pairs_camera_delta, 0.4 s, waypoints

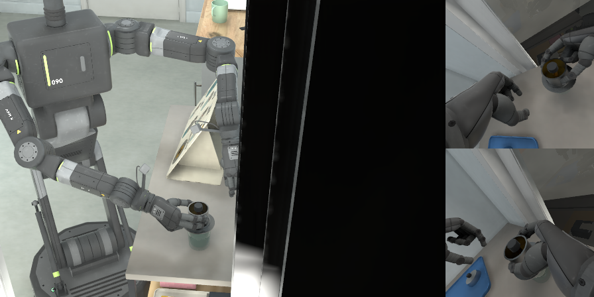R -72 187 1725, 85 7 52, 40 55 -73, 54, tips 15 12 124, 24 81 126, 7 82 125, -10 43 56, -22 42 51. L 20 117 1754, -3 80 60, -23 -59 77, 20, tips 15 -22 124, 15 -71 126, 6 -44 74, -10 -40 66, -22 -40 60. Base. Camera 1311, 3 -80 -60

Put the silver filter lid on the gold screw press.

R: position x=+0 y=+1 z=-1 rotation rx=-0.1 ry=+0.0 rz=+0.0 grip=+8 thumb thumb_x=+0 thumb_y=-5 thumb_z=+0 index index_x=+0 index_y=+5 index_z=+0 middle middle_x=+0 middle_y=+5 middle_z=+0 ring ring_x=+0 ring_y=-1 ring_z=+0 little little_x=+1 little_y=+0 little_z=+0 | L: position x=+79 y=-10 z=+67 rotation rx=+0.2 ry=-7.5 rz=-5.8 grip=+1 thumb thumb_x=+0 thumb_y=+0 thumb_z=+0 index index_x=+0 index_y=+0 index_z=+0 middle middle_x=+0 middle_y=+0 middle_z=+0 ring ring_x=+0 ring_y=+0 ring_z=+0 little little_x=+0 little_y=+0 little_z=+0 | base forward=+0 left=+0 turn_left=+0.0
